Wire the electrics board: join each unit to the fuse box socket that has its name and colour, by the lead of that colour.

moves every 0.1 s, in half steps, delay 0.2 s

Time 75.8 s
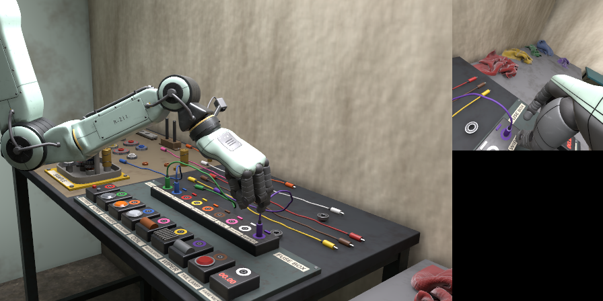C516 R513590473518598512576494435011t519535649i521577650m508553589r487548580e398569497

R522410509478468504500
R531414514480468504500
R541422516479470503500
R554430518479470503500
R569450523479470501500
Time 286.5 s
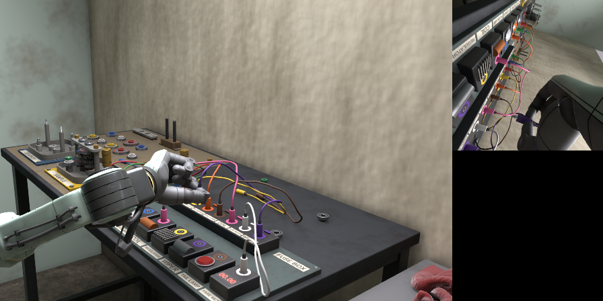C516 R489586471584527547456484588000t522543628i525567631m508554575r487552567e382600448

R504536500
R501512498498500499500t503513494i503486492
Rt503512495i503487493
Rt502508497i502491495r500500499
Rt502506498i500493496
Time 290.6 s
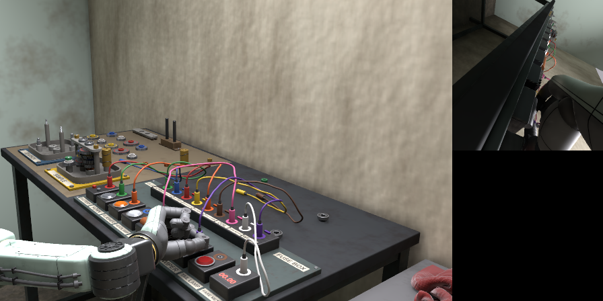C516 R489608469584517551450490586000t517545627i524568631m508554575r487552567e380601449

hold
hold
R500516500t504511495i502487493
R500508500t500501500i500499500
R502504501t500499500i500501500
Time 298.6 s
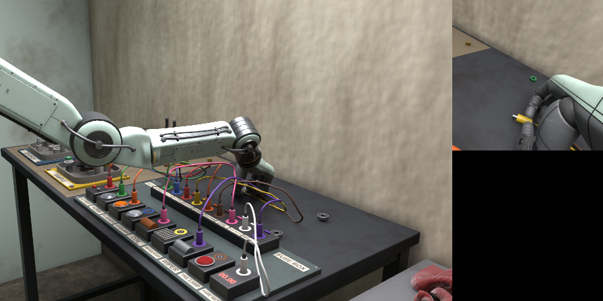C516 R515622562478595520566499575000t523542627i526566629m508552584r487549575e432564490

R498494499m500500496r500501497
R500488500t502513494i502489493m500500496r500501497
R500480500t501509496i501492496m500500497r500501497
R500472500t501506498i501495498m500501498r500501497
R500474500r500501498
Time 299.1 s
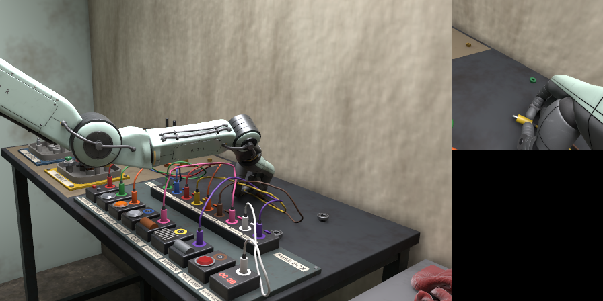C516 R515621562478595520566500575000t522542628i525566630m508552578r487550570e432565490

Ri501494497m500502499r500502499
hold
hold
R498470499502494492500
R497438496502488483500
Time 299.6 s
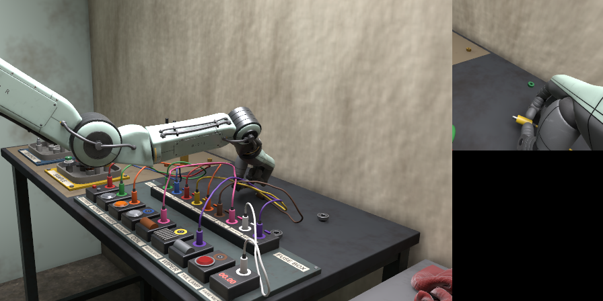C516 R515617562478595520566500575000t522542628i525567631m508554576r487552567e432565490

R495416488501484476500t502507497
R489406481501482471500t502509496i502492495
R486400475502480470500t502510495i502490494
R486398470502478470500t502512494i502489493
R486400470501478471500t502513494i502488493
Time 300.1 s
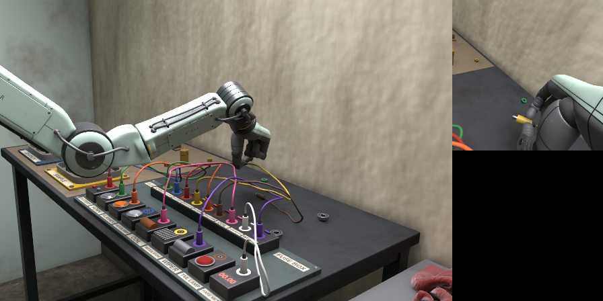C516 R514597559496598520555486583000t522542628i525567631m508554576r487552567e429569488

R484404470501480471500t503515493i503487492
R482406464502480470500
R477412457502478470500t503516493i503485492
R473424442501478471500
R469438428501478471500
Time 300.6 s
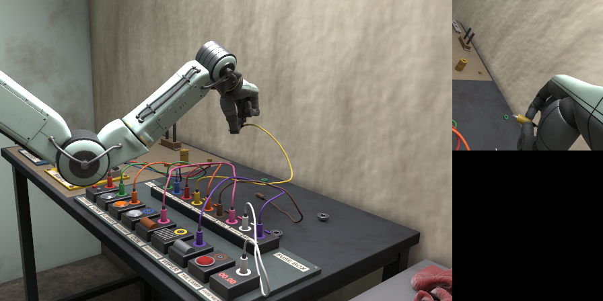C516 R510570550521595523531471591000t522542628i525567630m508554576r487552567e427573484

R464458419502480470500
R461478413502480470500
R458490410501478471500
R457494407501478471500
R459498408501478471500
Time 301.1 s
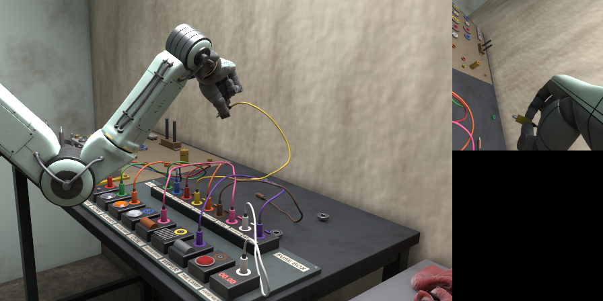C516 R501557529543585531503465593000t523543628i525567631m508554576r487552567e424579472

R458502410502478470500
R458512410502480470500
R458524410501480471500
R463542419501478471500
R468558430502478470500
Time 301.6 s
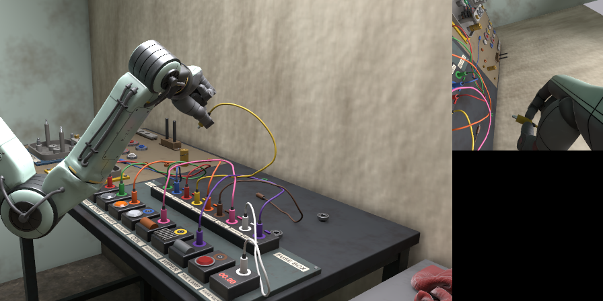C516 R490557504560568542474467591000t523543628i525567631m508554576r487552567e413588457

R470576440502480470500
R472586448500480469500
R476590454500480469500
R480592461501480471500
R485594472501480471500
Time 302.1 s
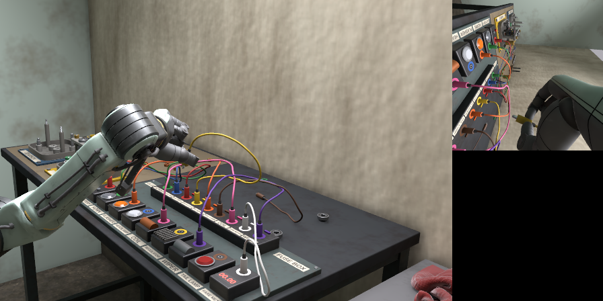C516 R481574488568548556448478582000t523543628i525567631m508554576r487552567e394597449

R489594481501480471500
R496582491500486478500
R500564500497492487500
R501536503498496495500
hold
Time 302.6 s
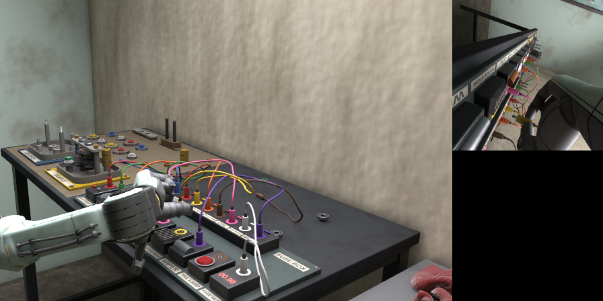C516 R478597483567529568431492572000t523543628i525567631m508554576r487552567e384600449

Rt502514493i502487492
Rt502510495i502491495m500500499r500500499
Rt502507497i502493497
R502502501t502508496i502492496
R503512499508502493500t502511495i501490494r500500501
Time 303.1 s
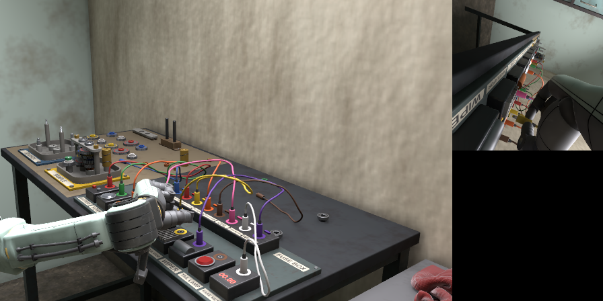C516 R478600483567529569430493571000t522542628i525567631m508554575r487552567e384600450

R503522499517502488500i501489493m500500501
R501522498513500491500t502512494i502488493
R501514498i502488494
R499508497
R499508497t502514493i501486492
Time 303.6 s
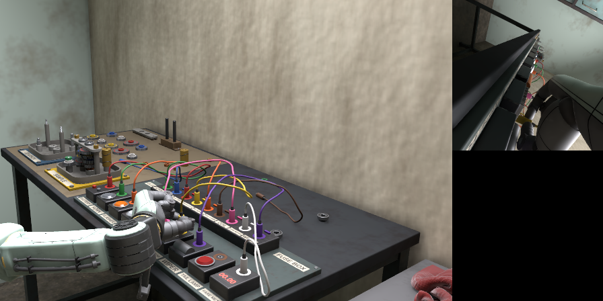C516 R479604483568518571430491570000t523543628i526567631m508554576r487552568e382601450

R499508502t503517491i503484490
R497508505t504519490i503482489
R500510504t504521488i502479486
R504510504t505523487i503477485
R504512502t506524486i504477484
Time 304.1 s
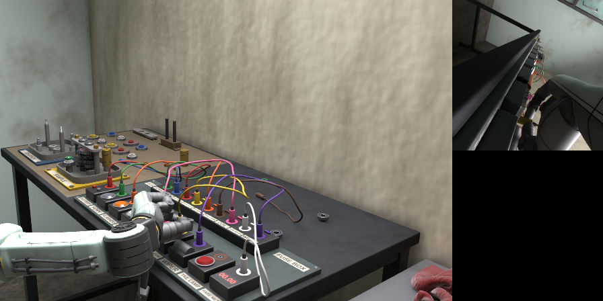C516 R478604483569518570430491571000t521543628i526567631m508554576r487552568e382601450

R502514501
R501516503i505477484
hold
Rt505523486
hold
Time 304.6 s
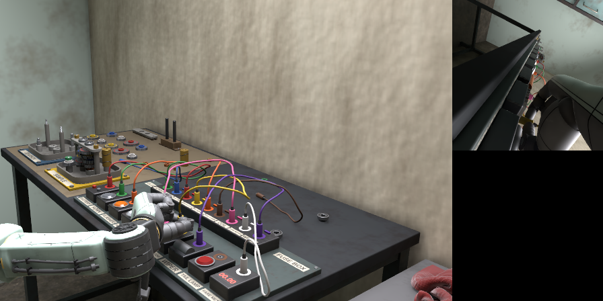C516 R478604482569518571430492571000t520543628i525567631m508554576r487552568e382600450

R503512504
R503506504
R503500504
R503496504
R501492503
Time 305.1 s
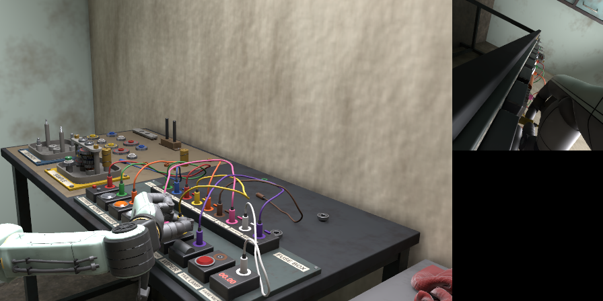C516 R478604483569519570430491571000t520543628i525567631m508554576r487552568e382601450

R500492504504500502500
R501498503507500504500t504520489i505480487m500500499r500500499
R500504500505500503500t503516491i504483490m500501498r499500498
R500508500t502512494i503487493
R501508498t502511494i503488493
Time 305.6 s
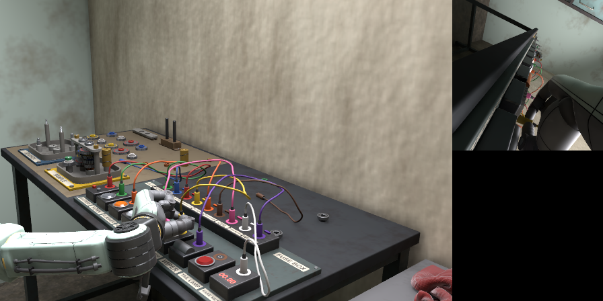C516 R479603483568518571430488570000t521543629i525567631m508554575r487552567e382601450

R499506497m500500501r500500501
R498508499t503514493i499486492
R498508504t504517491i499484491
R500506504t506519489i502482489
R503506504t506521488i504480487
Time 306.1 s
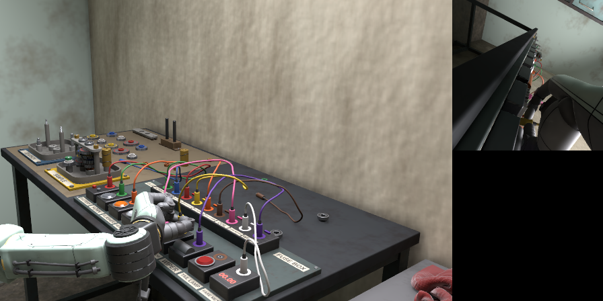C516 R479604483568518571430488570000t519543629i525567631m508555575r486552567e382600450

R501510503t507523486i505478485
R499512502t507524485i505477484
R500512500
hold
R501512503
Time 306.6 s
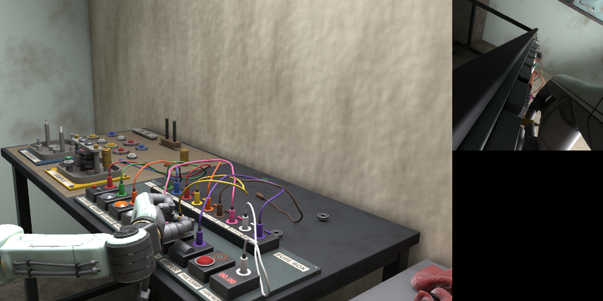C516 R479605483568517571430488570000t518543628i525566631m508555575r486552567e382600450

hold
hold
hold
hold
hold
hold
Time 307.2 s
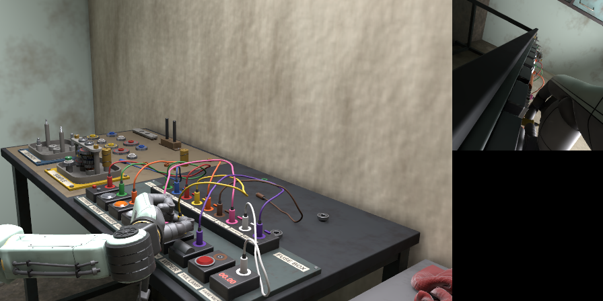C516 R479605483568517571430488570000t518543628i525567631m508555575r486552567e382601450

R501506503t509523486i505478485
R501498503t508521488i504480487
R501482503t508520489i504481488
R501468503t507519489i504482489
R499474502t504515492i503486492
Rt503511494i502490494m500500499r500500499
Rt502509496i501492496
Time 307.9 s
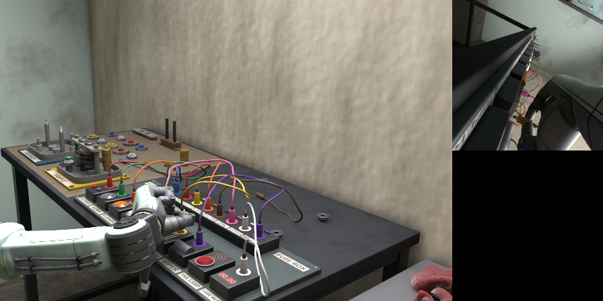C516 R479600483568518571430488570000t522543629i525566631m508555575r486552567e382601450

hold
Rt502508496m500500501r500500501
Rt502510495i502491495
R498506499492500503500t502512494i502489494m500499501
R498512499482500504500
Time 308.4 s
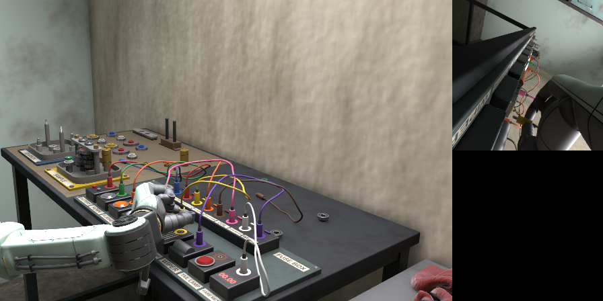C516 R479600483568518571430488570000t522542629i524567632m508555575r486552566e382600450

R500512500478498504500
R500512500479498505500
R501512498
R499512497496500503500
R499508497
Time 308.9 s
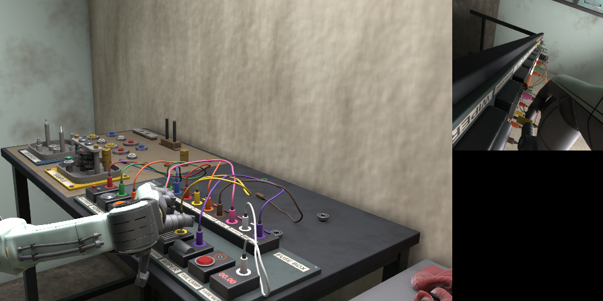C516 R478604483567531568430496571000t521542629i524567632m508554575r486552567e384600450

R499504497
R498504499t503513493i503487492
R498504504t503516492i503485491
R500506504t504518490i503483489
R504508502t504520489i501481487
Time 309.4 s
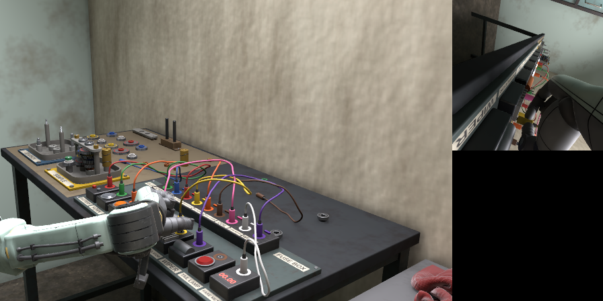C516 R478605483566532568430496571000t521543628i527567632m508554575r486552567e384600450

R504510500t505522487i503479486
R501510498t505524485i505477484
R500508500
hold
hold
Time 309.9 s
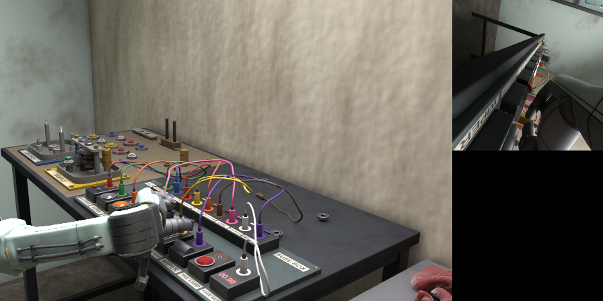C516 R478606483566532568430496571000t520543628i524567631m508554575r486552567e384600450

R502512501
R503518499
R503520499
R502518501
R502522501
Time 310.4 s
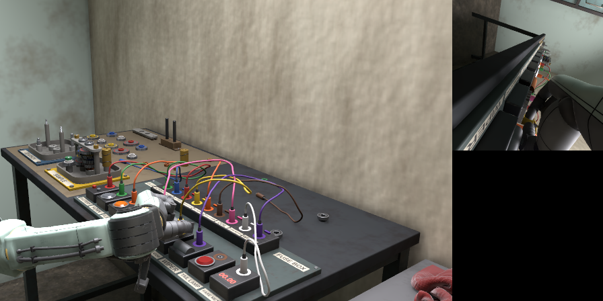C516 R478607483566532568430496571000t520543628i524567631m508554575r486552567e383600450

R502524501
hold
R502522501
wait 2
R502514501t504512494i503487492
R501508503t501500500i500499500
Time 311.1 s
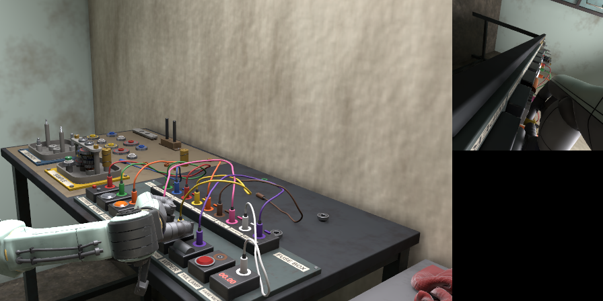C516 R478608483566532568430496571000t518544628i524567632m508554575r486552567e383600450

R501506503t500499500i499500500
R502502501t500499500i499501500
R502498501499500497500i499501500
R498494499t501499500i500501500
R487482487t500495500i499505500m500500501r500500501
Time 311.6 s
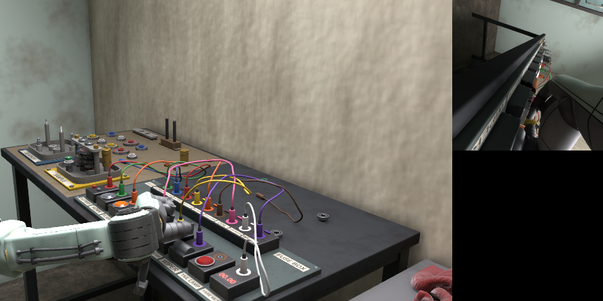C516 R478608483566533567430496571000t517542628i524569632m508554575r486552567e383600450

R473468473501502503500t502491500i499510498m500499506r500498505
R471460470503510513500t503489501i499511499m500498509r501497508
R474456476504520522500t503489501i499510499m500498509r501497508
R484456483504524527500t502494501m500500507r500499506
R490454488504524529500t502498500m500501505r500499505
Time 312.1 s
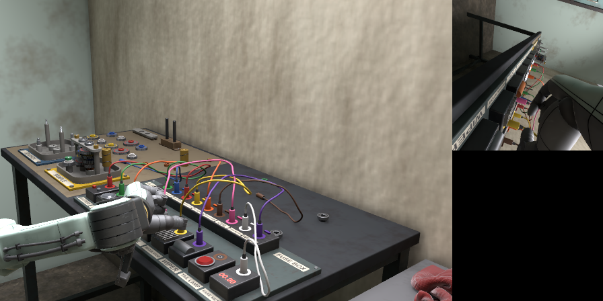C516 R473600477568536564434491575015t520532628i523580631m508552583r486550573e380601450

R496452496504522529500t501501500
R502450501504522527500
R507450508504524527500
R509452513504524527500
R512454515504524527500
